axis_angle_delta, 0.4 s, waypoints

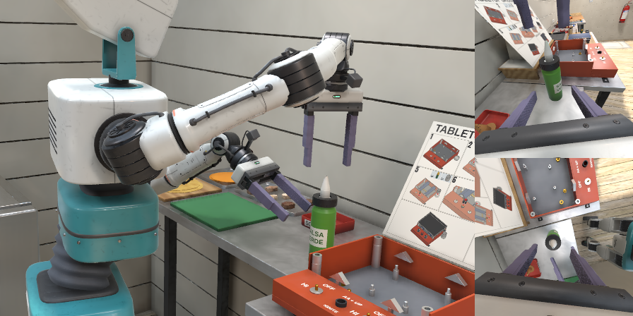R 527 -100 254, 0 0 -100, -99 16 1, 85. L 489 -29 114, 42 -76 -50, -87 -49 0, 90. Base. Camera -167 -1221 572, 38 90 -24, 92 -38 4

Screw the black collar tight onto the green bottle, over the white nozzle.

right position: 0.0 0.0 -0.1; rotation: -0.60 0.61 -0.51 0.1
left position: -0.1 0.3 0.2; rotation: -0.04 0.48 -0.88 0.2
